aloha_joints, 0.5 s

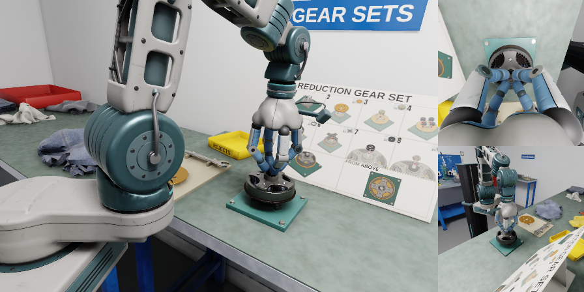R joints 77 -38 6 115 0 59 -148, 347 -368 109, 0 0 -100, -32 95 0, 14, tips 0 -17 157, 16 0 157, 0 16 157, -16 0 157. Torso joints 578. Base. Camera -241 -349 371, 92 17 -36, 20 -98 4
[1.349, -0.662, 0.097, 2.015, 0.001, 1.032, -2.582, 0.09, 0.000, -0.017, 0.157, 0.016, 0.000, 0.157, 0.000, 0.016, 0.157, -0.016, 0.000, 0.157, 0.578, 0.000, 0.000, 0.000]

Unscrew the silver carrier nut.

[1.322, -0.622, 0.088, 2.024, 0.000, 1.031, -2.083, 0.13, 0.000, -0.020, 0.157, 0.021, 0.000, 0.157, 0.000, 0.021, 0.158, -0.021, 0.000, 0.157, 0.578, 0.000, 0.000, 0.001]
